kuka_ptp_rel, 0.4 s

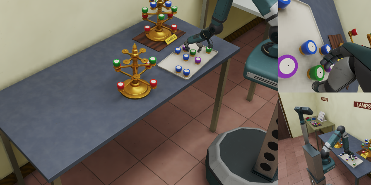R joints 5 40 131 -31 -28, 520 -42 45, 9 -30 -95, 95 30 0, 45, tips 15 17 124, 24 77 125, 7 77 125. Torso joints 630. Base. Camera -246 1562 1240, 44 -61 -66, -81 -59 0

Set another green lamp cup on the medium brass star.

PTP_REL {A1 0.09, A2 1.66, A3 -0.70, A4 -0.86, A5 -0.05}
GRIP(32.3)
SET_thumb({thumb_x 0.2, thumb_y 6.3, thumb_z 0.0})
SET_index({index_x 0.0, index_y -6.6, index_z 0.0})
SET_middle({middle_x 0.0, middle_y -6.4, middle_z 0.3})
